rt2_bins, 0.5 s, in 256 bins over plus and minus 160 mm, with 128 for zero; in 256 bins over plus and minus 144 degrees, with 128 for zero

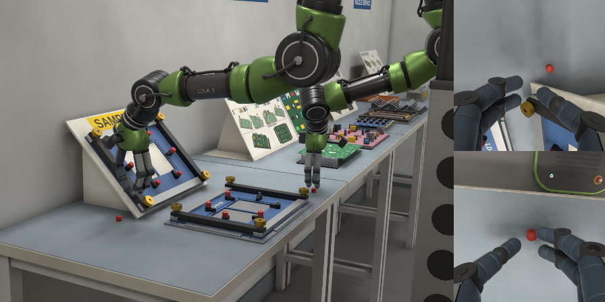R 272 -250 28, 0 0 -100, -17 98 0, 18, tips 0 -18 146, 12 17 147, -12 17 146. L 548 213 82, 0 0 -100, 97 -22 0, 15, tips 0 17 145, 12 -16 147, -12 -16 147. Base. Camera -228 1308 468, 43 -88 -22, -89 -45 3

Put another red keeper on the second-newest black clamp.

0 128 128 120 128 128 128 220 128 128 128 128 128 128 128 128 128 128 128 128 128 128 128 224 128 128 128 128 128 128 128 128 128 128 128 128
